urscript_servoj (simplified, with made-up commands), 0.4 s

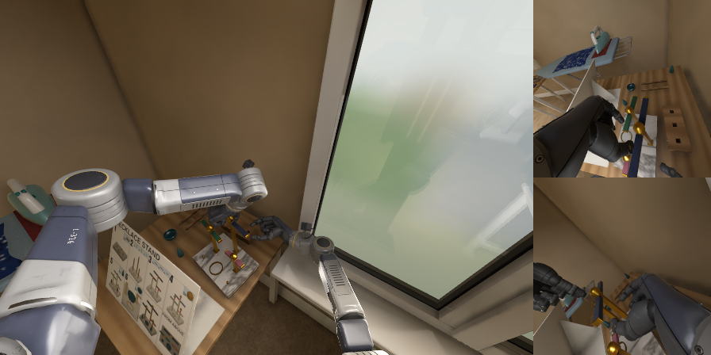R joints -14 24 6 54 86 -54 -15, 552 82 942, -18 97 -18, 98 18 0, 21, tips 15 21 124, 15 72 125, 7 43 74, -10 40 66, -21 39 59. L joints 21 87 -101 82 62 -102 153, 544 167 1012, 22 -8 -97, -4 -100 7, 21, tips 15 -21 125, 15 -72 125, 6 -43 74, -10 -40 66, -21 -39 60. Torso joints 671. Base. Head 4 39. Camera 120 6 1543, 77 6 -63, 7 -100 0
right: servoj([-0.2382, 0.4186, 0.1101, 0.9418, 1.5055, -0.9363, -0.2672])
right: rq_move(199)
right: set_thumb([0.015, 0.021, 0.124])
right: set_index([0.015, 0.072, 0.125])
right: set_middle([0.007, 0.043, 0.074])
right: set_ring([-0.010, 0.040, 0.066])
right: set_little([-0.021, 0.039, 0.059])
left: servoj([0.3740, 1.5138, -1.7603, 1.4307, 1.0815, -1.7809, 2.6763])
left: rq_move(199)
left: set_thumb([0.015, -0.021, 0.125])
left: set_index([0.015, -0.072, 0.125])
left: set_middle([0.006, -0.043, 0.074])
left: set_ring([-0.010, -0.040, 0.066])
left: set_little([-0.021, -0.039, 0.060])
set_torso([0.671])
set_base([0.000, 0.000, 0.0000])
set_head([0.0748, 0.6852])

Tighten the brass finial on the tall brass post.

right: servoj([-0.2547, 0.5930, 0.0550, 0.8711, 1.4088, -0.9505, -0.1377])
right: set_little([-0.021, 0.040, 0.059])
left: servoj([0.3626, 1.5327, -1.7486, 1.4026, 1.0690, -1.7865, 2.7088])
left: set_little([-0.021, -0.039, 0.059])
set_torso([0.670])
set_base([0.000, 0.000, -0.0001])
